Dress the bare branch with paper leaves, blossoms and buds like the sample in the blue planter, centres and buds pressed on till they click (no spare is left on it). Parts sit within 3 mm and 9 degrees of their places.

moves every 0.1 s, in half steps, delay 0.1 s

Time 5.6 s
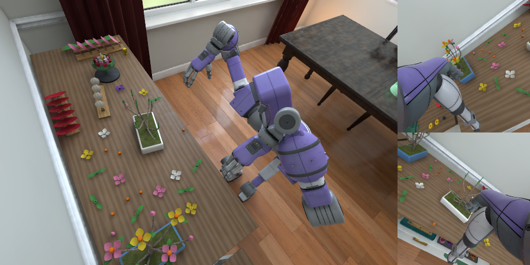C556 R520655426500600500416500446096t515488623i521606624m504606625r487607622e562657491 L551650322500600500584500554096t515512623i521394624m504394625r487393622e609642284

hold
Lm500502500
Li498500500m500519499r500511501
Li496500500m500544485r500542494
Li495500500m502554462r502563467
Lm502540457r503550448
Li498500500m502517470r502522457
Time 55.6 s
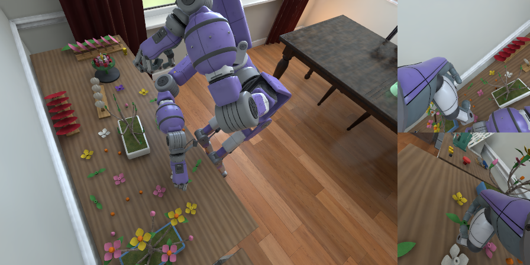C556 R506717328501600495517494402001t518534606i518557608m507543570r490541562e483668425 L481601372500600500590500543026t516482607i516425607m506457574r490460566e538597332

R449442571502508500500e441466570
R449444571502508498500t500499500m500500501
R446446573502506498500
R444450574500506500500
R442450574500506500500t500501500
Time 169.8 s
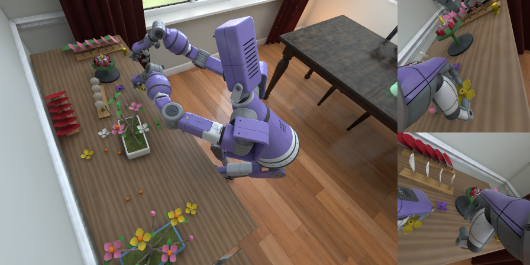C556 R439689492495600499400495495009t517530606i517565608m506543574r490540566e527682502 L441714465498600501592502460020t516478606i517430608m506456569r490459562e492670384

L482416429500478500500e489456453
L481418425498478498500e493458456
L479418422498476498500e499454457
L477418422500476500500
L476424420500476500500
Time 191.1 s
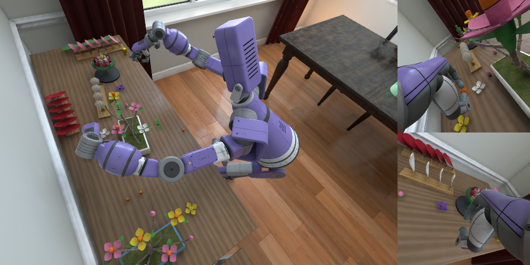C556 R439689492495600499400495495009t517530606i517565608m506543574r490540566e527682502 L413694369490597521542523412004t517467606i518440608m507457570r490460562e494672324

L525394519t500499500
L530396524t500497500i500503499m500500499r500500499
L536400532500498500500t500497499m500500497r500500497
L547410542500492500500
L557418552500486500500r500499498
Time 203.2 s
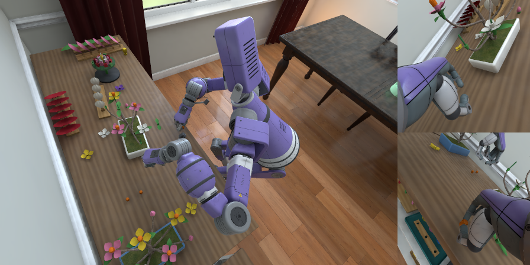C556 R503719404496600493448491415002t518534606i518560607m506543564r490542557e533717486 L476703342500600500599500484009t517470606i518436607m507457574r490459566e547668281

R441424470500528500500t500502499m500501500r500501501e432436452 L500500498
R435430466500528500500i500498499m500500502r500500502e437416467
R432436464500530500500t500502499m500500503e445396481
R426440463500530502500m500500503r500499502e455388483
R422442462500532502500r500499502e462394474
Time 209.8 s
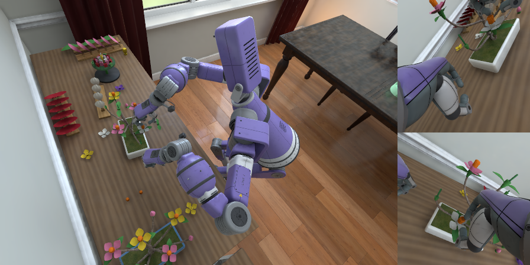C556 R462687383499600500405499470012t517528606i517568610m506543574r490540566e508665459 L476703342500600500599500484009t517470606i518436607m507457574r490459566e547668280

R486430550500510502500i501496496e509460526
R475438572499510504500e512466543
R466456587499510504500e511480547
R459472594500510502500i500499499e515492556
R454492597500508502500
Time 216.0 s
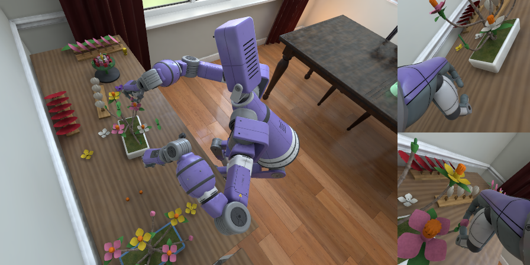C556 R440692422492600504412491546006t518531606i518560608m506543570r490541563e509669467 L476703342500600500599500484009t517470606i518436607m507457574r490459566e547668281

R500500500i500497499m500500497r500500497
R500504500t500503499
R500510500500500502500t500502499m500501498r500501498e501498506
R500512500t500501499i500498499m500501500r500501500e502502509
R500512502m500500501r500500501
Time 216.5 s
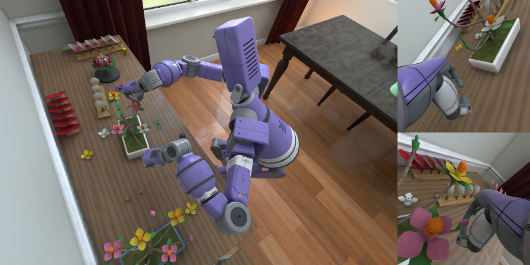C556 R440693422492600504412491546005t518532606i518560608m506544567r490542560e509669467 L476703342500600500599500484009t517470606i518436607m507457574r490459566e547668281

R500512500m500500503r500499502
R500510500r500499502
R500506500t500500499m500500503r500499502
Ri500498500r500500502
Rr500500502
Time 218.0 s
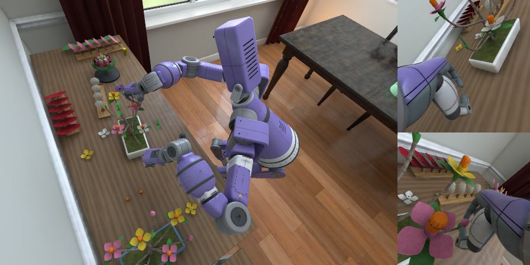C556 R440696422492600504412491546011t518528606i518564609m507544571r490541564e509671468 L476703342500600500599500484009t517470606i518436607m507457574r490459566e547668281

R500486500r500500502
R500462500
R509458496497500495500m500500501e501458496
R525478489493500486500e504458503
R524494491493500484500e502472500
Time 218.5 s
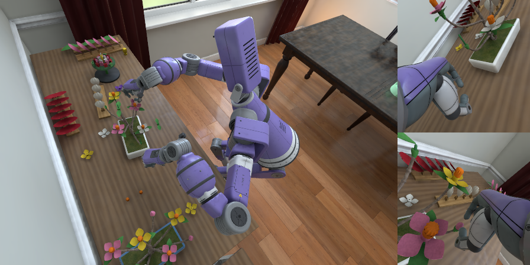C556 R441689421494600502411494546012t518528606i518566608m507544574r490541566e509666467 L476702342500600500599500484009t517470606i518436607m507457574r490459566e547668281

R513504497e502486502
R502506498e502492502
R500506500
R500510500
R500516502
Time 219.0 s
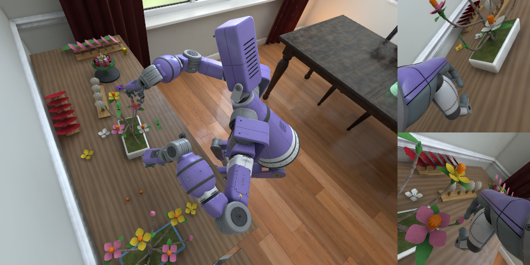C556 R444690420500600500411500546012t518528606i518565608m507544574r490541566e509662468 L476703342500600500599500484009t517470606i518436607m507457574r490459566e547668280

R499520504
R499524504i499501502
R497524504i499502503
Ri498503504
R500522502i498504505
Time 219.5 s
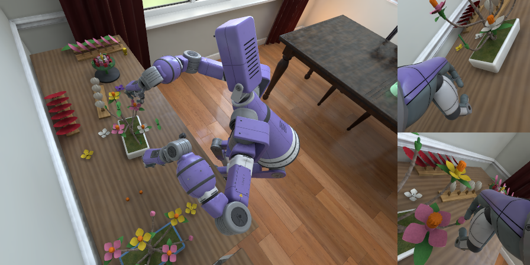C556 R444692421498600500411498546010t518528606i518563604m507544574r490541566e509663469 L476702342500600500599500484009t517470606i518436607m507457574r490459566e547668280

Ri498505506
Ri498506507
R502510502i498507508
R502492502i498508508
R505484507501498496500i498508507e503480505
R511484515500494498500i498506504e509474524
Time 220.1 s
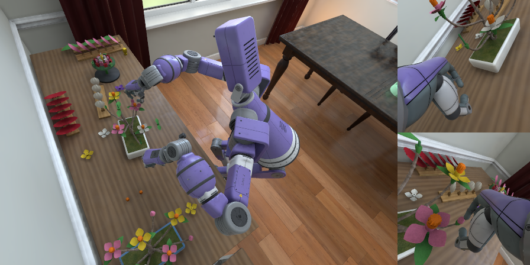C556 R444690421499600500411499545012t518528606i517567610m507544574r490541566e509663469 L476703342500600500599500484009t517470606i518436607m507457574r490459566e547668280

R527496526498486500500i500501500e516490552
R547516538498478500500i501496496e525512579
R561534549500472498500i501495496e536530595
R569546553500468498500e545538599
R573552554500468498500e556538597
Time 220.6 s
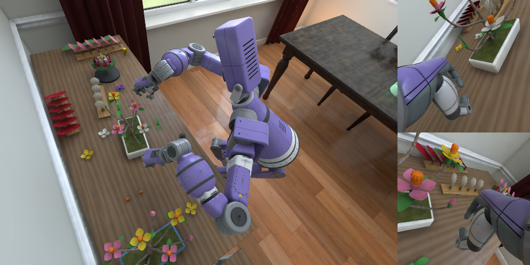C556 R455693430500600500404500528012t518528606i517567609m507544574r490541566e515663485 L476703342500600500599500484009t517470606i518436607m507457574r490459566e547668281

R573554552500466498500e563542592
R572552549500466500500e567550581
R570554549500468498500e574546576
R561544543500472498500
R547534532498478498500
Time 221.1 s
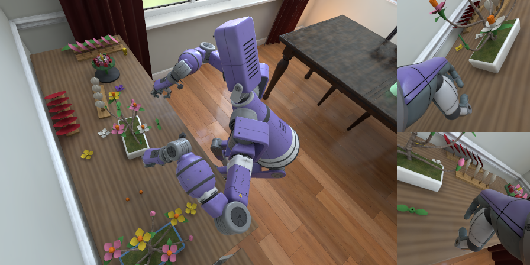C556 R475708444500600501400500498012t518528606i517566608m507544574r490541566e532674508 L476702342500600500599500484009t517470606i518436607m507457574r490459566e547668280

R529522520498486500500
R511510508500494500500
hold
hold
hold
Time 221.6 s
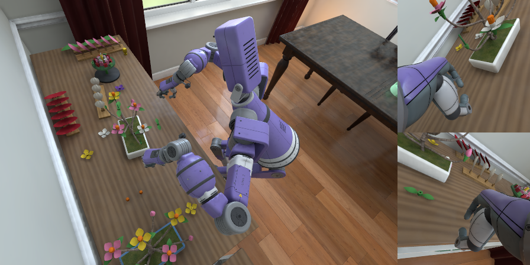C556 R480711448500600500401500489012t518528606i517566608m507544574r490541566e541677515 L476703342500600500599500484009t517470606i518436607m507457574r490459566e547668280

B500500501
B501499510
B502498527
B503497545
R500500500 B504496556
B504496559
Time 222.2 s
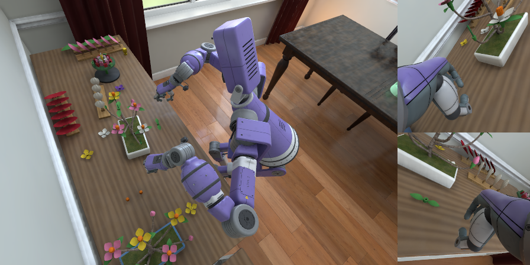C556 R476711439500600500402500482012t518528606i517566608m507544574r490541566e532677511 L480703334500600500600500491009t517470606i518436607m507457574r490459566e556668278

B504496555
B503497544
B502498529
hold
hold
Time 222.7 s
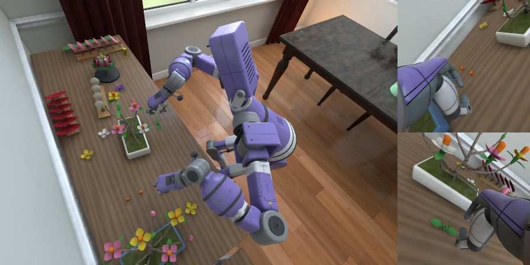C556 R469711418500600500407500464012t518528606i517566608m507544574r490541566e511677499 L492703315500600500600500509009t517470606i518436607m507457574r490459566e577668274

R502516500499500504500 B500500500
R502532498497500505500
R500536498497500505500
R502532498497500505500
R502518498
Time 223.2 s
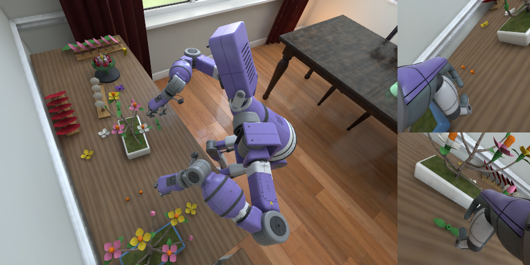C556 R469717417497600499407496464012t518528606i517566608m507544574r490541566e512681500 L492703315500600500600500510009t517470606i518436607m507457574r490459566e577668274

hold
R500500500
hold
Rt500501500i500498499
Rt499500500
Rt500502499i501495498m500500498r500500498
Rt500499500i500499500m499500500r500499500
Rt500502500i500498500r500499500
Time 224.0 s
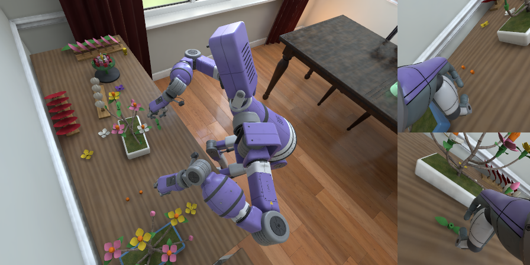C556 R469719417495600498407495464009t517529606i518562607m507544573r490541565e513682501 L492703315500600500600500510009t517470606i518436607m507457574r490459566e577668274

Rt500501501i500502501m500500501r500500501
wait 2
R500516488
R500532478
R500536482
R500534490
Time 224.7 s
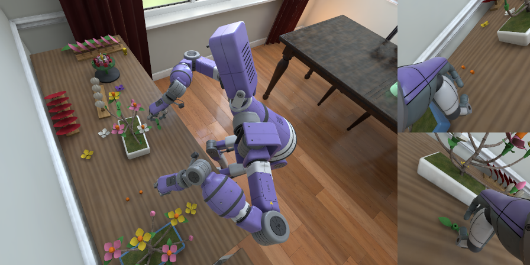C556 R469722415495600498407495464009t517530607i518564608m506543574r490540566e512684499 L492703315500600500600500510009t517470606i518436607m507457574r490459566e577668274

R500528498
R500522500
hold
R500504500
hold
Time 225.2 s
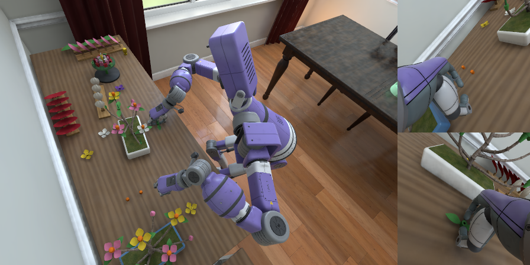C556 R469729414495600498407495464009t517530607i518564608m506543574r490540566e512688498 L492703315500600500600500510009t517470606i518436607m507457574r490459566e577668274

Rt500505500i500495500
hold
Ri500495500
Ri500495500
Rt500497499i500499499
Rt500498499i500499499m500500498r500500498
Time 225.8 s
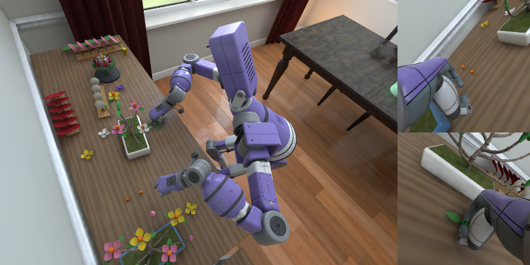C556 R469729414495600498407495464002t517535607i518559608m506543574r490540566e512688498 L492703315500600500600500510009t517470606i518436607m507457574r490459566e577668274

Rt500501499i500498499m500500497r500500497
hold
Rm500500498r500501498
Ri500498499m500500498
hold
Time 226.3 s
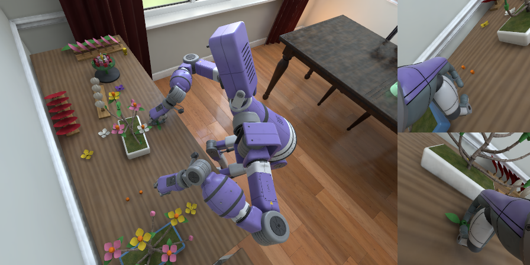C556 R469729414495600498407495464002t517534606i518558608m506544571r490541563e512688498 L492703315500600500600500510009t517470606i518436607m507457574r490459566e577668274

R502486500500502500500e495484497
R502460500500504500500
R502430498500510500500m500500501
R507406497500514500500
R512398492502516500500i500499500
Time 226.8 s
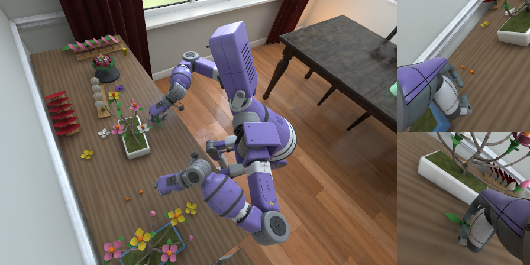C556 R470721414495600498405494468001t517534606i518557608m507544569r490541562e510683497 L492703315500600500600500510009t517470606i518436607m507457574r490459566e577668274

R515394487500520500500r500499501e468440467
R515394477500522498500
R514398462500522498500m500500501
R507414444500524500500e465412423
R499428426500524500500e475386411
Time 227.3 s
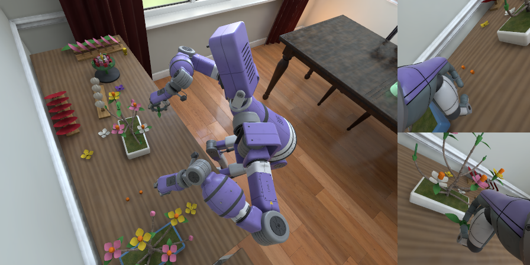C556 R473692408495600499401495486001t517534606i518558608m507543570r490540563e501668485 L492703315500600500600500510009t517470606i518436607m507457574r490459566e577668274

R487442412502524500500e485390403
R479458404502524500500e489418385
R469474400500522500500e496438387
R463488399498520500500e501460386
R461498402498520502500i500498499
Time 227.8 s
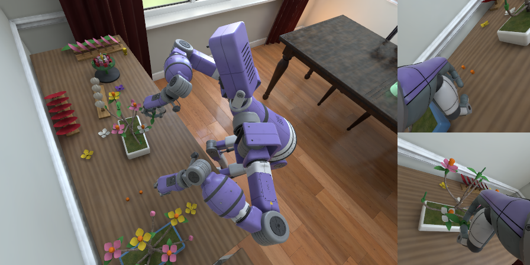C556 R469679385496600501400496508001t517534606i518558608m507543571r490540563e497643457 L492703315500600500600500510009t517470606i518436607m507457574r490459566e577668274

R460510404500520502500
R465518423500518502500e514496403
R474522448500516502500e518490432
R483516472498512502500
R492508490
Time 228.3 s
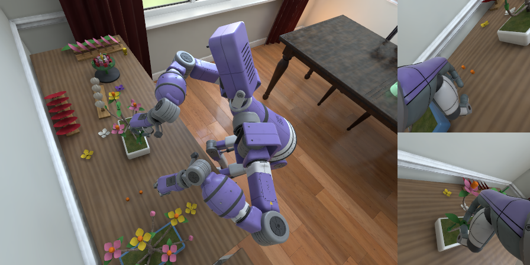C556 R460681363496600502404495526001t517534606i518557608m507543571r490540563e500640430 L492703315500600500600500510009t517470606i518436607m507457574r490459566e577668274

hold
hold
hold
R502506502500504502500
R502512502500506502500
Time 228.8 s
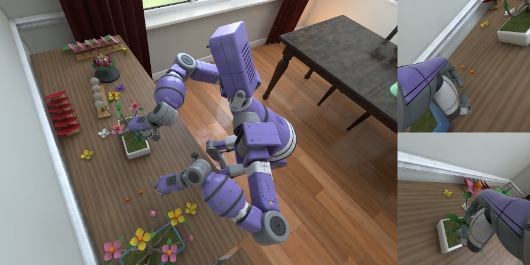C556 R459682361495600501404495528001t517534606i518557608m507543571r490540563e500641428 L492703315500600500600500510009t517470606i518436607m507457574r490459566e577668274

R502516502500504500500
R500516500
R500510500
hold
hold
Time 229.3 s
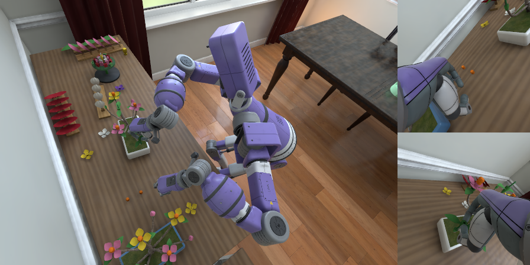C556 R460685362495600501405495531001t517534606i518557608m507543571r490540563e499642428 L492703315500600500600500510009t517470606i518436607m507457574r490459566e577668274

R500502500
R500506500t501501500
R500512500i501498499m500500499r500501499
R500514500
R500518500t500502499i500498499
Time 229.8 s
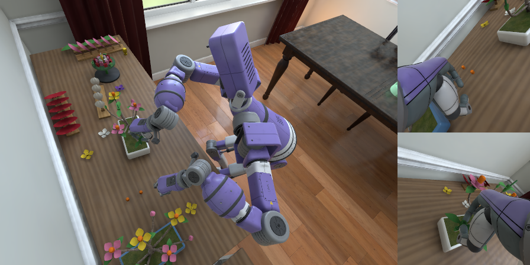C556 R460687362495600501405495531001t518534606i519557608m507543571r490541563e499643428 L492703315500600500600500510009t517470606i518436607m507457574r490459566e577668274

R500520500m500500499r500500499
R500518500
R500514500
hold
R500502500
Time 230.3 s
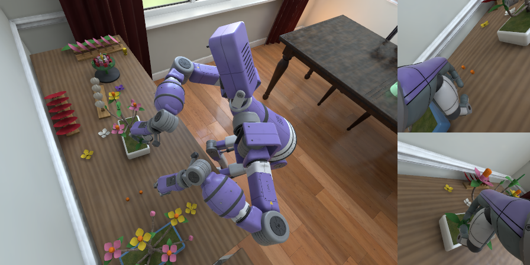C556 R460691362495600501405495531001t518534606i518557608m507543569r490541561e498646429 L492703315500600500600500510009t517470606i518436607m507457574r490459566e577668274

hold
hold
Rt500501500i500499500
Rt500501500i500499500
Rt500499500i500501500
Rt500498500i500502500
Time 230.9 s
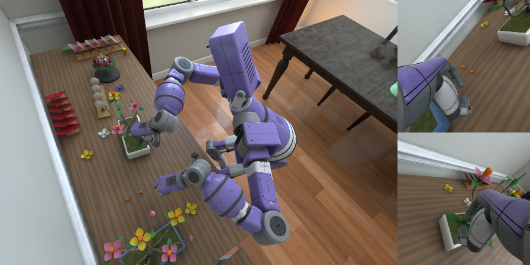C556 R460692362495600501405495531002t517533606i518558608m507543569r490541561e498646429 L492703315500600500600500510009t517470606i518436607m507457574r490459566e577668274

Rt500497500i500503500
Rt500497500i500503499
Rt500497500i499505500m500500502r500500501
Rt500499500i499504500m500500503r500499503
Rm500500504r500499504
hold
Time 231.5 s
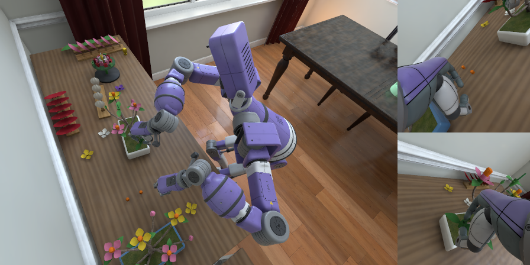C556 R460691362495600501405495531009t517530606i518564608m507543572r490540563e498646429 L492703315500600500600500510009t517470606i518436607m507457574r490459566e577668274

hold
Rr500500501
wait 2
R500478500
R500456502500498500500
R505454515500492500500
